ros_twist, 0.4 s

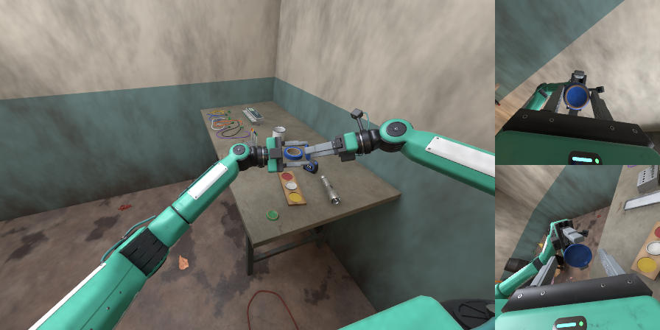R 542 -348 1127, 46 79 -41, 51 -61 -60, 83. L 558 -334 1117, -28 -95 9, 68 -14 72, 53. Camera 138 -27 1444, 76 -21 -61, -27 -96 0

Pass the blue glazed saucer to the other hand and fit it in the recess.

right_twist: {linear: {x: 0.001, y: 0.001, z: 0.000}, angular: {x: 0.00, y: 0.00, z: 0.00}}
right_gripper: {position: 0.047}
left_twist: {linear: {x: 0.000, y: 0.000, z: 0.000}, angular: {x: 0.00, y: 0.00, z: 0.00}}
left_gripper: {position: 0.045}
